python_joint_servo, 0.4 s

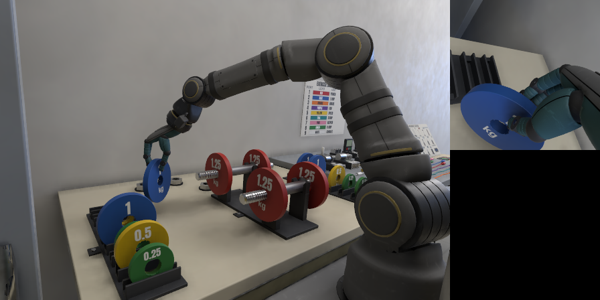R joints 12 22 38 90 -4 37 -17, 537 204 134, 0 -1 -100, 79 62 -1, 9, tips 13 30 104, 20 51 105, 6 51 105. Torso joints 452. Base. Camera -88 439 301, 80 -57 -18, -57 -82 4
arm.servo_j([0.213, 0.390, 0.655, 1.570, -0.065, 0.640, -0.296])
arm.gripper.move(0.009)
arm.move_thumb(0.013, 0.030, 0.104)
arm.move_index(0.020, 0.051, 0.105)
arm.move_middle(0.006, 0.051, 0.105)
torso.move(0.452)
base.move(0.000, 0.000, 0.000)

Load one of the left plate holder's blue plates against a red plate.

arm.servo_j([0.497, 0.536, 0.875, 1.466, 0.108, 0.869, -0.923])
arm.gripper.move(0.000)
arm.move_thumb(0.016, 0.055, 0.092)
arm.move_index(0.018, 0.039, 0.101)
arm.move_middle(0.005, 0.039, 0.099)
